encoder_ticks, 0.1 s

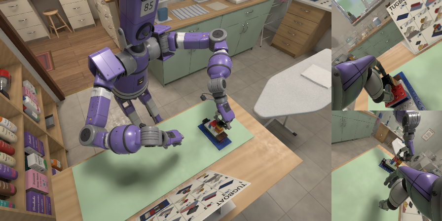R joints 74 50 -39 103 91 -82 -35, 480 -169 1001, 0 0 -100, 25 97 0, 46, tips 15 16 125, 24 77 126, 6 77 125, -10 40 66. L joints 125 37 -110 99 64 -53 62, 588 97 995, 0 0 -100, -98 21 0, 16, tips 17 -25 107, 18 -67 108, 6 -45 63, -10 -42 56. Torso joints 452. Base. Camera 733 -429 1729, -45 42 -79, 71 71 -3
2891,2615,1600,3220,3081,1118,1650,46,15,16,125,24,77,126,6,77,125,-10,40,66,3465,2469,795,3170,2772,1440,2753,16,17,-25,107,18,-67,108,6,-45,63,-10,-42,56,452,0,0,2048

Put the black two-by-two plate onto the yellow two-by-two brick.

2890,2615,1600,3220,3081,1118,1650,47,15,16,125,24,77,126,6,76,125,-10,40,65,3458,2470,794,3173,2762,1442,2760,1,18,-34,103,19,-56,103,6,-45,63,-10,-41,57,452,0,0,2048
